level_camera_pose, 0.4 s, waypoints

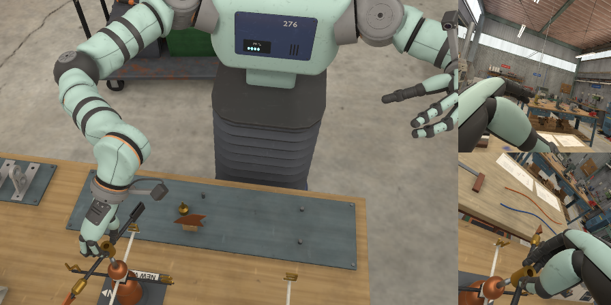R -227 735 351, -1 100 -1, -61 -2 -79, 13, tips 12 25 104, 21 50 106, 4 52 105. L 237 433 407, -93 29 -21, -7 42 91, 81, tips 13 10 103, 18 -89 104, 3 -89 105. Base. Camera 997, 0 79 61, 100 0 0
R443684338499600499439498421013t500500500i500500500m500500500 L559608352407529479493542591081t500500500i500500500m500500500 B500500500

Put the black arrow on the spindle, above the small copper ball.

R442684337499600498437498422000t503520493i498489496m500491496
